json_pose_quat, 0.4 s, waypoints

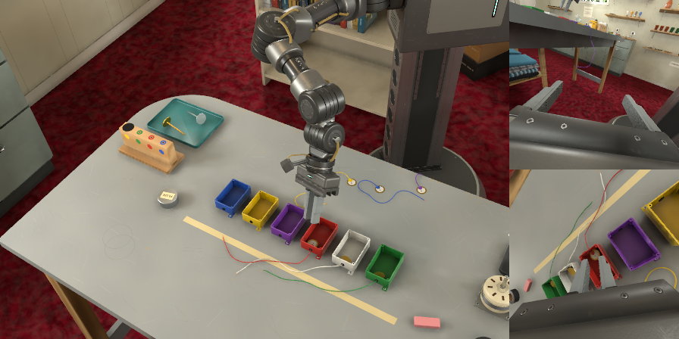R 643 -505 934, 46 -21 -86, -81 -50 -31, 18. L 474 137 744, -14 -98 -13, -99 14 -3, 110. Camera 1514 -609 2062, -68 -2 -73, 7 99 -8
{"right": {"position": [0.643, -0.505, 0.934], "rotation": [0.030, -0.827, 0.498, -0.260], "gripper": 0.018}, "left": {"position": [0.474, 0.137, 0.744], "rotation": [0.492, 0.484, -0.573, 0.441], "gripper": 0.110}}

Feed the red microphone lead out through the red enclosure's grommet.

{"right": {"position": [0.633, -0.502, 0.934], "rotation": [-0.001, -0.882, 0.395, -0.256], "gripper": 0.015}}
